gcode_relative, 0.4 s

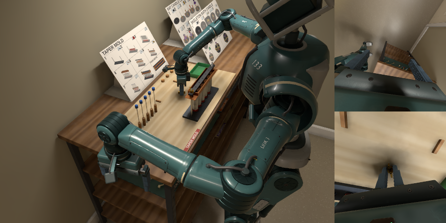R 445 -294 884, 1 0 -100, 22 -98 0, 16. L 451 449 1108, 0 0 -100, 100 -8 0, 110. Base. Camera 202 853 1742, 21 -73 -65, -97 -23 -5

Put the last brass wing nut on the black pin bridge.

T1 G91 G1 X-6.3 Y-2.8 Z21.6 A0.0 B0.0 C0.0 S7.8
